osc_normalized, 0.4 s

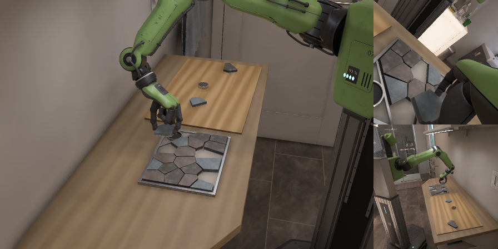R 436 -383 93, 17 13 -98, -55 83 1, 31, tips 15 15 124, 15 77 125, 7 45 62, -10 43 55. Base. Camera 962 475 732, -49 -69 -53, -82 57 1

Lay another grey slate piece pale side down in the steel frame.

[-0.017, -0.029, -0.021, -0.002, -0.001, -0.013, 0.66, 0.000, 0.000, 0.000, 0.000, 0.000, 0.000, 0.000, 0.000, 0.000, 0.000, 0.000, 0.000, 0.000, 0.000, -0.002]
